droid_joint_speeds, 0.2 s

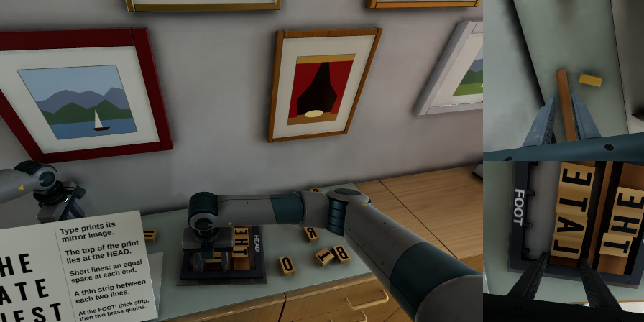R joints 60 17 -82 106 -119 96 95, 516 -4 41, 0 -1 -100, -18 -98 1, 59. L joints 82 47 -104 73 -92 64 -68, 730 416 61, 10 -1 -99, -99 10 -10, 30. Torso joints 893. Base. Camera 166 -16 717, 77 -16 -62, -20 -98 1

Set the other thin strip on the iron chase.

[0.00, 0.00, 0.00, 0.00, 0.00, 0.00, 0.00, 0.50, 0.00, 0.00, 0.00, 0.00, 0.00, 0.00, 0.00, 0.77, 0.000, 0.000, 0.000, 0.00]
